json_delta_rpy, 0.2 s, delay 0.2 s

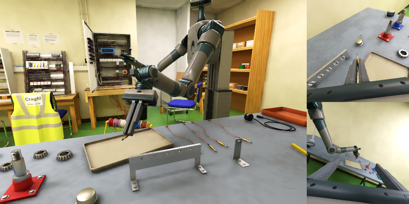R 636 -72 392, -12 99 -10, 94 15 32, 128. L 613 759 112, 33 64 -70, 89 -46 0, 7. Camera 582 1255 327, -11 -97 -23, -99 11 -2

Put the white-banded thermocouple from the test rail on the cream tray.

{"left": {"position": {"x": 23.8, "y": -1.5, "z": -17.4}, "rotation": {"roll": 0.2, "pitch": 0.0, "yaw": -5.6}, "grip": 0.00}}
